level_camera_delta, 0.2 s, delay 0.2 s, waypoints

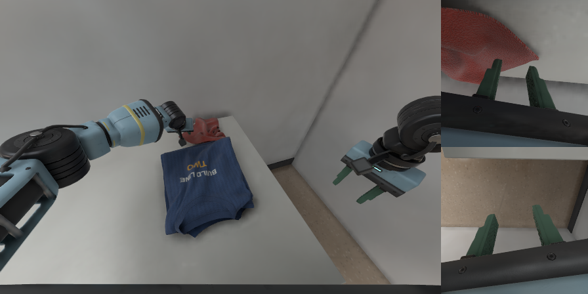R 334 354 194, -1 100 0, -53 0 85, 50. L -174 470 558, -3 84 55, -100 0 -6, 36. Base. Head 0 46. Camera 1318, 0 72 70, 100 0 0

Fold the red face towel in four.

R500501501500501500500 L500515505 B500500500 E500500
